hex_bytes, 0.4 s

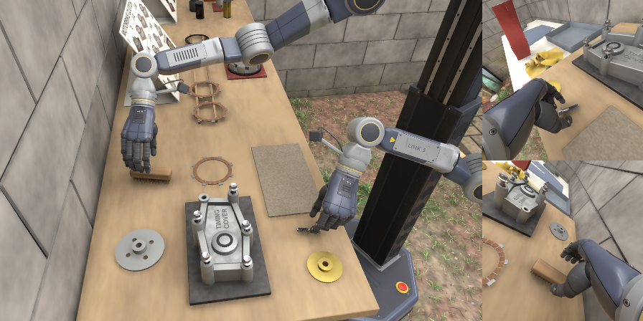R -235 645 692, -1 99 -15, -6 -15 -99, 62, tips 15 9 125, 20 86 125, 4 85 125, -12 86 122, -28 88 109. L 180 682 522, -34 94 5, 13 0 99, 18, tips 15 -24 125, 15 -70 126, 6 -43 74, -10 -40 66, -21 -39 59. Base. Camera 718, 1 68 73, 100 -1 0

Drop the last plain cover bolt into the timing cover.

7F17CD9A97FC7DE85E5A48008008008008008008008008008008008008008008007A77BD8F4800800800D00800800800800800800800800800800800800800800800800800800
